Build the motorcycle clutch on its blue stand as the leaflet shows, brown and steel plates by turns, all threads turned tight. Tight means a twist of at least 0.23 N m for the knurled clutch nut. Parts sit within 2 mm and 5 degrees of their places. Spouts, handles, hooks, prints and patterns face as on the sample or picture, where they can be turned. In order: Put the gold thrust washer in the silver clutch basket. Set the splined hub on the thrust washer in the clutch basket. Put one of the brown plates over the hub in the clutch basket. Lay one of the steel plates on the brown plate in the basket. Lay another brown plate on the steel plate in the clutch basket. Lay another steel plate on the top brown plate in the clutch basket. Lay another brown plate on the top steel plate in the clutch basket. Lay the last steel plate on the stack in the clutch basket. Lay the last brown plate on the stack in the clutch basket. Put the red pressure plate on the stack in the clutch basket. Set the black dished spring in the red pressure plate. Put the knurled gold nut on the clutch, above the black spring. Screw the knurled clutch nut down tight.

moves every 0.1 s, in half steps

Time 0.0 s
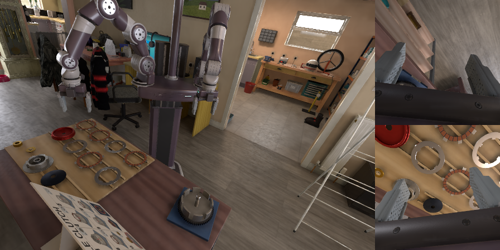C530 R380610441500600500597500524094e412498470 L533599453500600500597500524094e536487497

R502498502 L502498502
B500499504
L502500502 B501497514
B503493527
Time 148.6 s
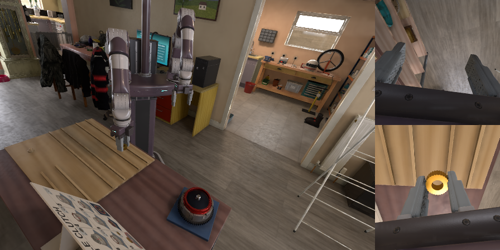C530 R445634410499600500535500594032e430528457 L505608491500600500588500547094e496496534

R594496493
R570498494
R546498497
R522498499
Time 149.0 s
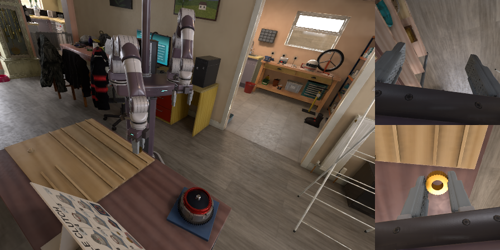C530 R461634409499600500533500594032e438532457 L505608491500600500588500547094e496496534

R506498500
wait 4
R498498502
hold
hold
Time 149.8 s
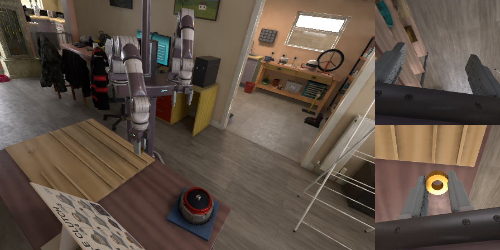C530 R461635408500600500533500594032e438533456 L505608491500600500588500547094e496496534

hold
B502501500
B509504500
B519509499
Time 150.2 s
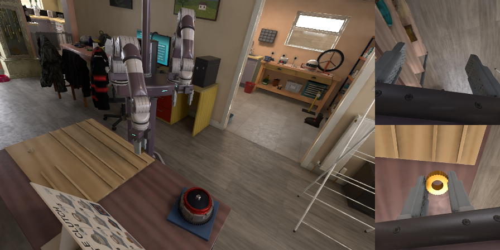C530 R463634407500600500533500594032e440533455 L506607490501600499588500547094e497496533

B528514499
B537519499
B545522499
R504500500 B551525498
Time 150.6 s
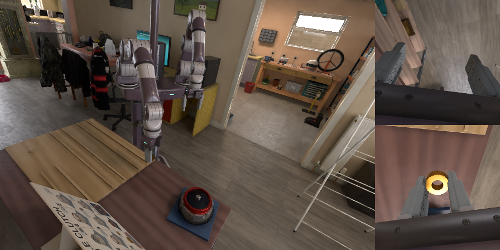C530 R478634396500600500534500594032e453533445 L522607478500600500589500547094e511496523

B555527498
B558529499
B560529499
B559529498
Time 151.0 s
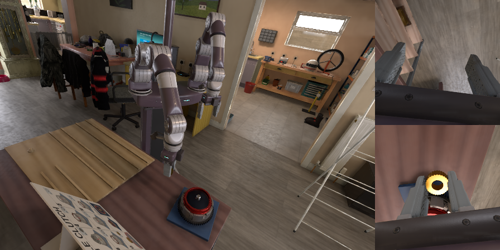C530 R501635378500600500534500594032e475533429 L545608460500600500589500546094e534496506

B557528498
B553526498
B548523499
B542520499
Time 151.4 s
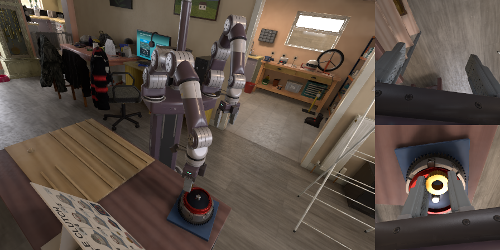C530 R520635364500600500534500594032e496533414 L565608445500600500589500546094e554496491

B534517499
B524513499
B515508500
hold
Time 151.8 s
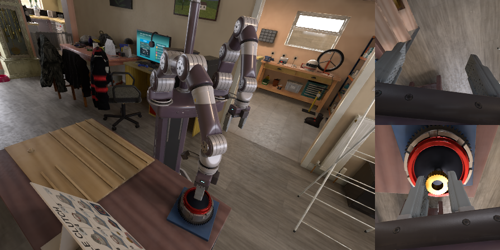C530 R529635357500600500535500594032e506532406 L574608439500600500589500546094e565496483

hold
hold
hold
hold
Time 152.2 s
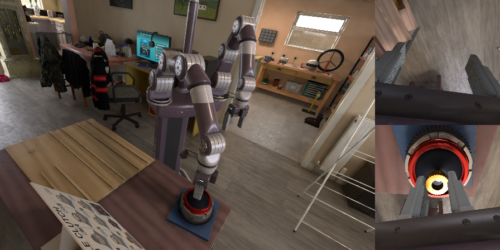C530 R528634358500600500535500594032e506533406 L573607439500600500589500545094e565496483

hold
hold
hold
R498498504
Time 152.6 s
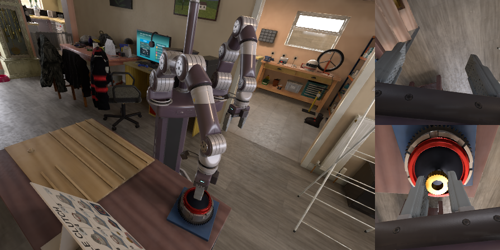C530 R528635358500600500535500594032e506533406 L573607439500600500589500546094e565496483

R500504504
R502508504
R502510506
R502508506
